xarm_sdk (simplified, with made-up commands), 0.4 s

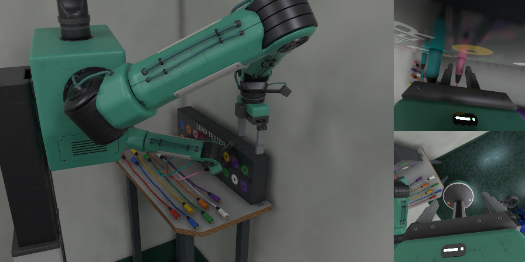R 489 -108 1220, 0 0 -100, 0 -100 0, 110. L 547 352 872, 27 66 -70, 18 -75 -64, 31. Base. Camera 21 -1059 1738, 28 86 -42, 95 -31 0
right.set_servo_cartesian([489.0, -108.4, 1220.5, 180.0, 0.1, 0.0])
right.set_gripper_position(850)
left.set_servo_cartesian([547.3, 352.2, 871.7, -137.7, -18.7, -2.9])
left.set_gripper_position(242)
base.move(0.0, 0.0, 0.0)

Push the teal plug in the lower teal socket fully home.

right.set_servo_cartesian([489.0, -109.2, 1220.3, 180.0, 0.1, 0.0])
left.set_servo_cartesian([532.9, 304.7, 932.4, -143.7, -20.2, -0.9])
base.move(0.1, 0.0, 0.0)
